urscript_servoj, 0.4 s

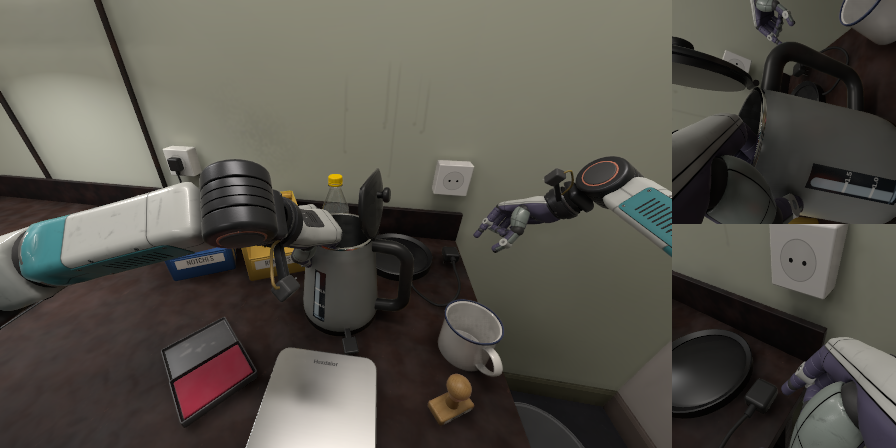R joints 81 40 -55 52 96 -71 5, 711 -257 108, -24 52 -82, 97 21 -16, 32, tips 15 12 122, 15 83 123, 6 36 87, -8 31 78, -18 32 71. L joints 81 50 -66 132 46 -79 23, 527 106 153, 37 24 -90, -69 72 -9, 0, tips 15 -38 122, 19 -52 120, 7 -54 122, -12 -61 119, -25 -70 108. Torso joints 255. Camera 176 13 443, 85 13 -51, 15 -99 0
servoj([1.4162, 0.6927, -0.9541, 0.9070, 1.6767, -1.2447, 0.0876]) # right
rq_move(167) # right
set_thumb([0.015, 0.012, 0.122]) # right
set_index([0.015, 0.083, 0.123]) # right
set_middle([0.006, 0.036, 0.087]) # right
set_ring([-0.008, 0.031, 0.078]) # right
set_little([-0.018, 0.032, 0.071]) # right
servoj([1.4121, 0.8673, -1.1558, 2.2955, 0.7980, -1.3799, 0.4040]) # left
rq_move(255) # left
set_thumb([0.015, -0.038, 0.122]) # left
set_index([0.019, -0.052, 0.120]) # left
set_middle([0.007, -0.054, 0.122]) # left
set_ring([-0.012, -0.061, 0.119]) # left
set_little([-0.025, -0.070, 0.108]) # left
set_torso([0.255])

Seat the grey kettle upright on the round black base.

servoj([1.4124, 0.6987, -0.9528, 0.9162, 1.6770, -1.2436, 0.0908]) # right
rq_move(165) # right
set_ring([-0.009, 0.031, 0.077]) # right
set_little([-0.018, 0.032, 0.070]) # right
servoj([1.4638, 0.8809, -1.0823, 2.3047, 0.8773, -1.3712, 0.3982]) # left
set_thumb([0.023, -0.081, 0.092]) # left
set_index([0.020, -0.044, 0.117]) # left
set_middle([0.005, -0.042, 0.116]) # left
set_ring([-0.011, -0.054, 0.117]) # left
set_little([-0.029, -0.064, 0.108]) # left
